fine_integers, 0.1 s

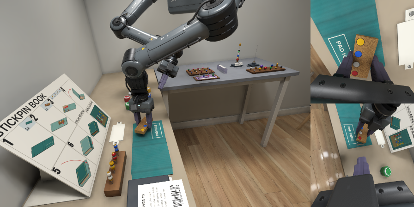R 319 71 147, 68 20 -71, 68 -54 50, 0. L 476 140 40, 0 0 -100, 55 -84 0, 43. Base. Camera 748 651 453, -49 -73 -48, -80 59 -8
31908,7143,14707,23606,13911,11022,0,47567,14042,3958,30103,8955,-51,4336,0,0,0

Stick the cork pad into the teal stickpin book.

31907,7178,14737,23608,13910,11019,0,46978,14569,3937,31245,3308,-55,3348,-3,12,-1
